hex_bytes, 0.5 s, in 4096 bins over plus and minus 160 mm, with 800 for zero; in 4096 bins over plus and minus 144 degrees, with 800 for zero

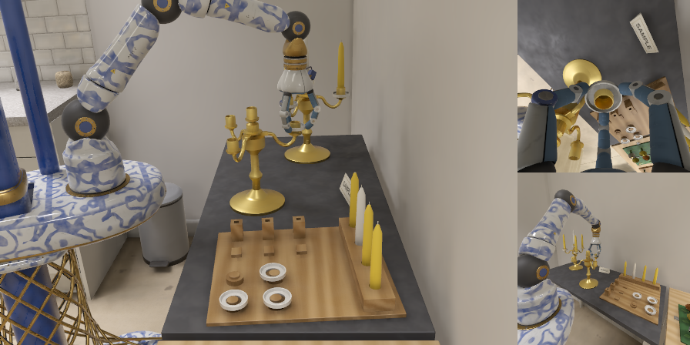R 73 429 1295, -3 100 -2, 45 -1 -89, 50, tips 0 -33 146, 28 17 146, -29 18 146. Base. Camera 653, -2 40 92, 100 6 0

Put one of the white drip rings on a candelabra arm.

7FF7FD868800800800BFB800800800800800800800800800800800800
